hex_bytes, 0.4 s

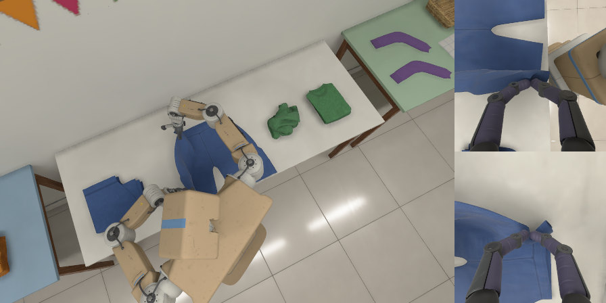R -309 1402 590, -16 99 -5, -30 0 95, 0, tips 0 -10 145, 0 7 144. L -211 1368 231, 33 93 17, 44 1 -90, 0, tips 0 9 144, 0 -7 144. Base. Camera 1512, -2 94 33, 100 2 0

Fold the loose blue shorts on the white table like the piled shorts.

7E580A802800800800FFF80080080080080080081A7F880B800800800FFF8008008008008008005F244A801
